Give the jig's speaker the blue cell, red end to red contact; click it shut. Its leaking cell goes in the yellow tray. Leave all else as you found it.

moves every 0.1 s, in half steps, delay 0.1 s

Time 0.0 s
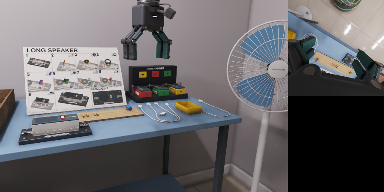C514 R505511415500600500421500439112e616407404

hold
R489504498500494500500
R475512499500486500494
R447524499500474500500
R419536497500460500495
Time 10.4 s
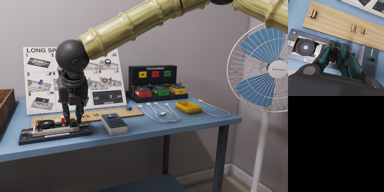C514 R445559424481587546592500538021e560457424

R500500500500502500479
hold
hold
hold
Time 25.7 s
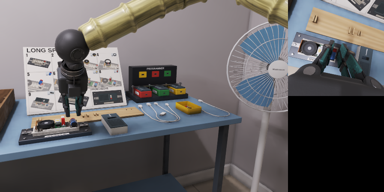C514 R446550424482587546593500538022e564452423

R567486520470500487539e570510559
R593504531461500484500e588530579
R604512535456500481527e597544584
R602520532456500481500e589552577
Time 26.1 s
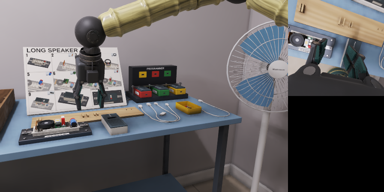C514 R464549430492597521593500538072e581456438

R588526528459500483500e574554564
R555534516474500489500
R524534507490500494500
R505522499
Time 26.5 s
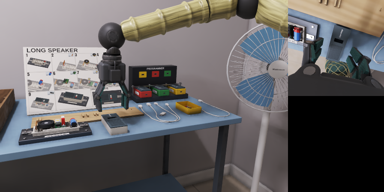C514 R477555433499600501593500538080e592465448

R500508500498500499500
hold
R502502501
hold
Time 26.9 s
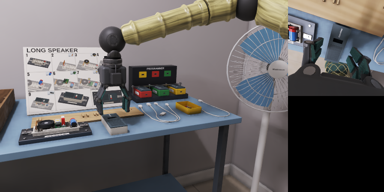C514 R477556434500600500593500538080e592466448

hold
hold
R500512500
R501526498500500500496
R501538498
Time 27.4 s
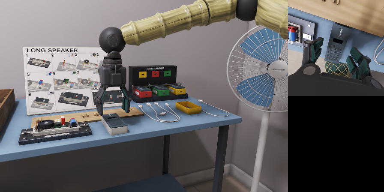C514 R477557434500600500593500538080e591466448

R500544500500498500492e493524508
R500538500e493524508
R501528498500500500500e495516504
R501514498
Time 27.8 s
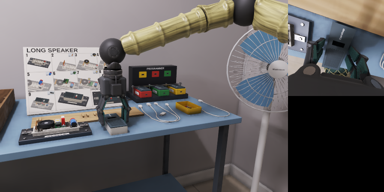C514 R477566434500600500592500539072e590470449

R500504500
hold
R500500500500500500460
R500500500500500500460
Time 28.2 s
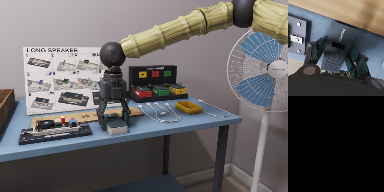C514 R478568434500600500592500538072e590471450

R500500500500500500460
R500500500500500500490
R498500499500500500490
R499500497500500500490
hold
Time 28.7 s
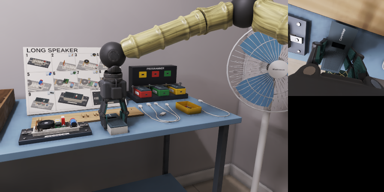C514 R477568434500600500592500538057e590471450

R500500500
hold
hold
hold
R500484500
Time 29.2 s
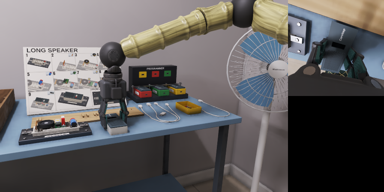C514 R477568434500600500592500538057e590471449

R500464500
R501434498e511470493
R498416496500504500500e512464488
R479426492500522500500e490466481
